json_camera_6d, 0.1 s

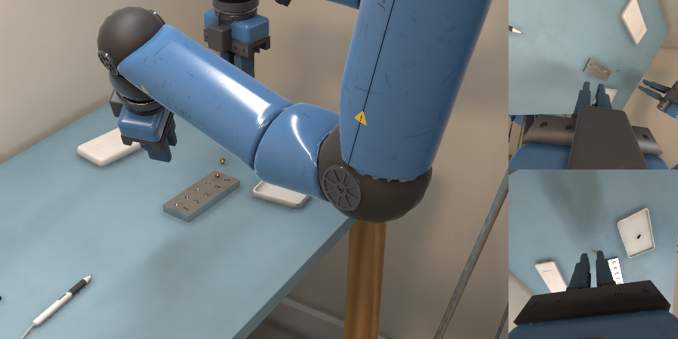R -25 -127 1324, 2 85 52, 72 35 -60, 16. L -120 -32 1104, 4 47 88, 24 -86 45, 14. Camera 704, -2 -85 -52
{"right": {"position": [-0.025, -0.127, 1.324], "rotation": [0.694, -0.386, 0.608, 0.720, 0.350, -0.600], "gripper": 0.016}, "left": {"position": [-0.120, -0.032, 1.104], "rotation": [-0.969, -0.193, 0.152, 0.241, -0.862, 0.445], "gripper": 0.014}}

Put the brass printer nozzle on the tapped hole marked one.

{"right": {"position": [-0.037, -0.094, 1.323], "rotation": [0.446, -0.474, 0.759, 0.895, 0.218, -0.389], "gripper": 0.016}, "left": {"position": [-0.095, -0.013, 1.119], "rotation": [-0.985, -0.141, 0.100, 0.167, -0.924, 0.343], "gripper": 0.014}}
